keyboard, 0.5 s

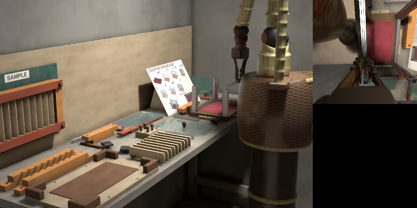R 477 503 2557, -1 100 -4, -86 1 51, 13. Base. Camera 1556, 0 25 97, 100 1 0

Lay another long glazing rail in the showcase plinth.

> d2 f8 w3 i1 l1 x13
